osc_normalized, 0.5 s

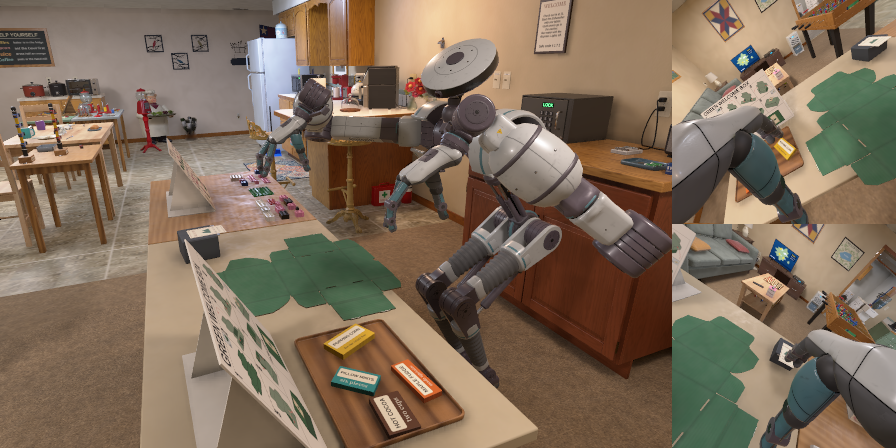R 735 -103 265, 0 0 -100, 100 0 0, 119, tips 21 -14 152, 30 130 154, 6 130 155. L 573 435 247, 0 0 -100, -100 0 0, 119, tips 21 13 152, 30 -130 154, 6 -130 154. Base. Camera 1092 1254 586, -34 -87 -35, -93 37 -2

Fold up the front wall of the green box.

[0.000, 0.000, 0.000, 0.000, 0.000, 0.000, -1.00, 0.000, 0.000, 0.000, 0.000, 0.000, 0.000, 0.000, 0.000, 0.000, 0.000, 0.000, 0.000, 0.000, 0.000, 0.000, -1.00, 0.000, 0.000, 0.000, 0.000, 0.000, 0.000, 0.000, 0.000, 0.000, -0.141, 0.219, 0.015]
